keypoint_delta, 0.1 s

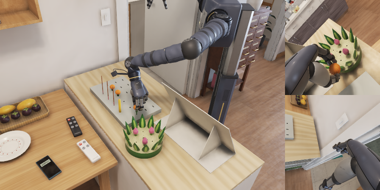R 109 504 1662, 0 100 0, -100 0 6, 96, tips 15 -12 123, 21 106 124, 4 106 125, -13 107 122, -28 104 102. L -19 800 965, -1 100 -1, -41 0 91, 27, tips 15 -25 125, 24 -67 125, 7 -68 126, -10 -41 62, -21 -40 56. Base. Camera 959, 1 60 80, 100 -2 0

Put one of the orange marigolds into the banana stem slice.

R500500500t500500500 L502487441503500484491500511t501495499i500501500m500503499r500500501l500500500 B500500500
